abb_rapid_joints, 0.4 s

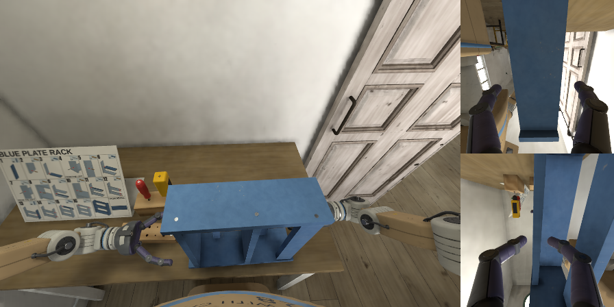R joints 38 37 -94 46 15 81 -41, 334 -181 178, -3 100 0, -100 -3 0, 34, tips 0 -26 146, 0 25 146. L joints 30 47 -85 70 -8 65 -63, 282 162 178, 3 -100 -3, 100 3 -1, 126, tips 0 72 146, 0 -71 147. Torso joints 676. Base. Camera 93 -3 743, 66 -2 -75, -4 -100 0
T_ROB_R: MoveAbsJ [37.6,36.8,-94.4,46.1,14.7,81.3,-40.6], vmax, fine, tool0;
T_ROB_R: g_MoveTo 34.1;
T_ROB_R: Set_thumb [0.0,-25.7,145.8];
T_ROB_R: Set_index [0.0,25.0,146.4];
T_ROB_L: MoveAbsJ [30.3,47.4,-84.6,70.4,-8.1,64.7,-62.5], vmax, fine, tool0;
T_ROB_L: g_MoveTo 126.0;
T_ROB_L: Set_thumb [0.0,72.0,145.9];
T_ROB_L: Set_index [0.0,-70.6,146.6];
Set_torso [675.9];
Set_base [0.0,0.0,0.0];

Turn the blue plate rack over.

T_ROB_R: MoveAbsJ [37.6,36.8,-94.4,46.1,14.7,81.4,-40.6], vmax, fine, tool0;
T_ROB_R: g_MoveTo 34.4;
T_ROB_R: Set_thumb [0.0,-25.9,145.8];
T_ROB_R: Set_index [0.0,24.9,146.7];
T_ROB_L: MoveAbsJ [29.7,45.8,-84.3,68.1,-7.2,66.8,-63.2], vmax, fine, tool0;
T_ROB_L: Set_index [0.0,-70.6,146.8];
Set_base [0.1,-0.1,0.0];
